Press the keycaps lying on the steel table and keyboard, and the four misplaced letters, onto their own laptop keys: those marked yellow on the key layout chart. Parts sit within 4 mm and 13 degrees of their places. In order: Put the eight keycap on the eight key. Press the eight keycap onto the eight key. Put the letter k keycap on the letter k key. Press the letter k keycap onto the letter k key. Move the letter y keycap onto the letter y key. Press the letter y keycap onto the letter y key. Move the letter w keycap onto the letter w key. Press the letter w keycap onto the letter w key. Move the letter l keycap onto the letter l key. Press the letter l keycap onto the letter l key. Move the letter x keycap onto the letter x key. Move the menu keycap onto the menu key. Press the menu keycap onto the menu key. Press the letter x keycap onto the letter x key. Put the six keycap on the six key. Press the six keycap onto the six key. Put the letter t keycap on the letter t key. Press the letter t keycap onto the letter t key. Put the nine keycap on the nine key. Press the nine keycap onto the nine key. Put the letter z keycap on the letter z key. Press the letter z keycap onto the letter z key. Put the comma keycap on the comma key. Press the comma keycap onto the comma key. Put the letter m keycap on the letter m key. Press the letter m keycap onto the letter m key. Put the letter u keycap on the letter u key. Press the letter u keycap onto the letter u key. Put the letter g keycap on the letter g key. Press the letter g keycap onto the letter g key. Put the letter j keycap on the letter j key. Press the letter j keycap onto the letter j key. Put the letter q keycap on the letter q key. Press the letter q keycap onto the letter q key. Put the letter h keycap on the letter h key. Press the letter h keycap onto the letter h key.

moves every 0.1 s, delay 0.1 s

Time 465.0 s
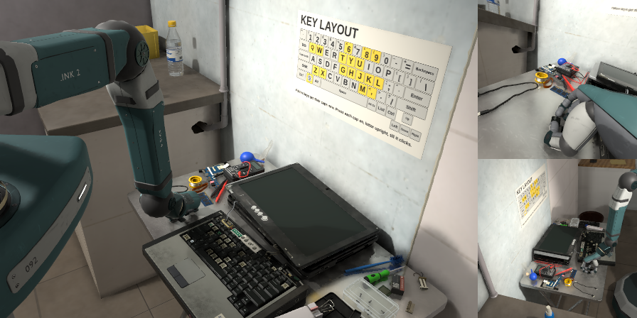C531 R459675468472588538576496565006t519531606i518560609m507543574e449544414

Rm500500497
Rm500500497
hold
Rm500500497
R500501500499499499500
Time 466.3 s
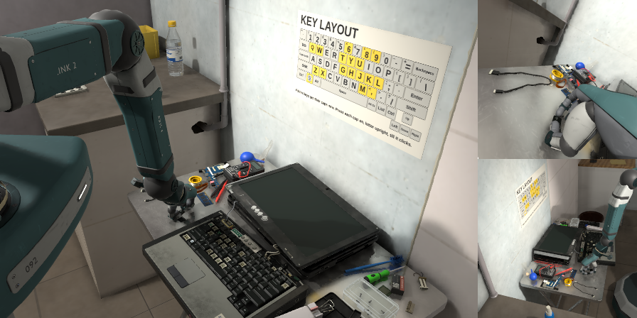C531 R458675470482597514555498583006t518532605i518560608m507544566e447540415

hold
hold
Ri500499499
Ri500499500
Rt500497501i500502500
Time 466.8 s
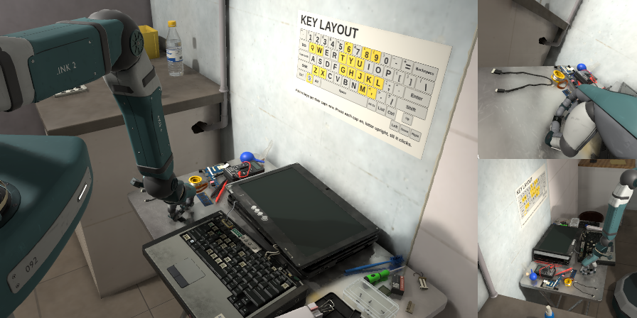C531 R458675471483598514554498584006t518532605i518561608m507544566e447540415

Rt500495500i500504500
Rt499494502i499506500
R500501499499500500500i499504500
Rt499496501
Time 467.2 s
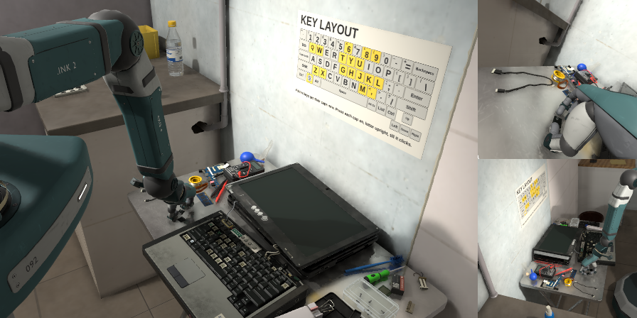C531 R458675471483598514554498584012t517528605i518565608m507544566e447540415

hold
hold
Rt500497500
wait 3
R500500499499496497500
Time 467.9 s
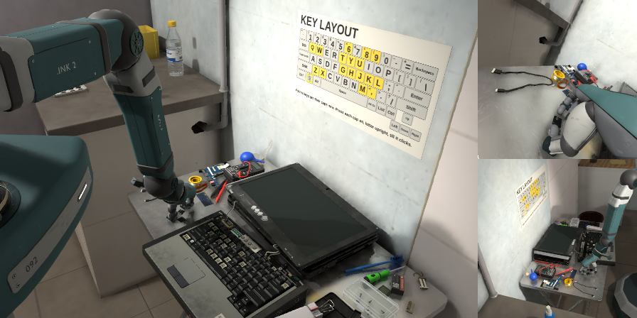C531 R458675471483598513554498584016t517525605i517566607m507544566e447540415

R501500499497493495500
R501499499496492495500t499500500
R501499499497493495500
R501499499499495497500t500502501i500502500
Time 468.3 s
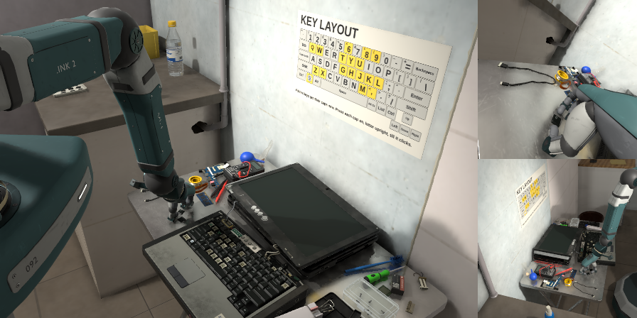C531 R458675470488599507546499589016t517524605i517566608m507544566e447540415

Rm500499504
R500499500500500500500m500499505
Rm500500506
R500500500m500500504
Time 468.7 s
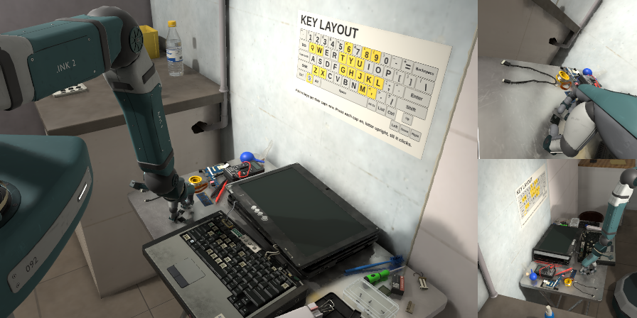C531 R458675470490599506544499590015t517526606i517568608m507543570e447539415

hold
Rt500505500i500495500m500500502
hold
hold
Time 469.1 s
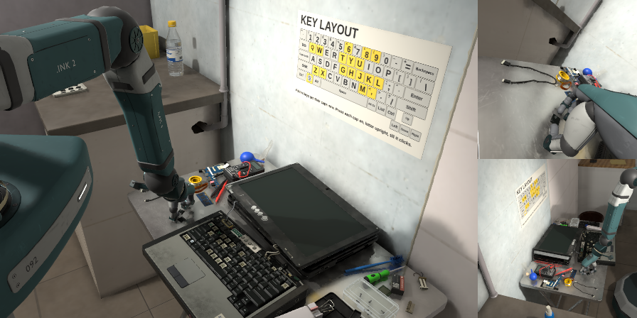C531 R458675470490599506544499590012t517528606i517566608m507543574e447539415

Rt501502500i501495500
Ri501495500
Rt500497500
Ri500495500
